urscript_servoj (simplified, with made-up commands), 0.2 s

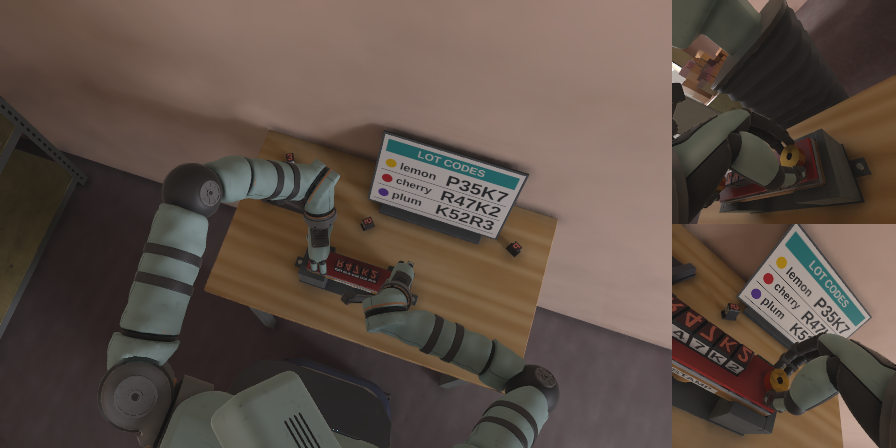R joints 44 34 -65 121 60 -125 134, 387 -83 962, 0 1 -100, 98 -19 0, 26, tips 11 20 104, 20 59 105, 6 58 105. L joints 99 29 -128 80 -39 71 29, 389 90 963, 0 0 -100, 91 41 0, 26, tips 14 -20 104, 20 -59 105, 5 -58 105. Torso joints 368. Base. Camera 101 -62 2256, 27 10 -96, 32 -95 -1
right: servoj([0.7744, 0.6009, -1.1425, 2.1110, 1.0503, -2.1868, 2.3473])
right: rq_move(173)
right: set_thumb([0.011, 0.020, 0.104])
right: set_index([0.020, 0.059, 0.105])
right: set_middle([0.006, 0.058, 0.105])
left: servoj([1.7267, 0.5105, -2.2258, 1.3892, -0.6756, 1.2376, 0.5096])
left: rq_move(173)
left: set_thumb([0.014, -0.020, 0.104])
left: set_index([0.020, -0.059, 0.105])
left: set_middle([0.005, -0.058, 0.105])
set_torso([0.368])
set_base([0.000, 0.000, 0.0000])

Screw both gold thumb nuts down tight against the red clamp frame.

right: servoj([0.8345, 0.7757, -1.2082, 2.1662, 0.8975, -1.6638, 1.8032])
right: rq_move(155)
right: set_thumb([0.011, 0.017, 0.104])
right: set_index([0.020, 0.062, 0.105])
right: set_middle([0.006, 0.061, 0.105])
left: servoj([1.7169, 0.6403, -2.2135, 1.5353, -0.5003, 0.9307, 0.8531])
left: rq_move(155)
left: set_thumb([0.014, -0.016, 0.104])
left: set_index([0.020, -0.062, 0.105])
left: set_middle([0.005, -0.062, 0.105])
set_base([0.000, 0.000, -0.0002])
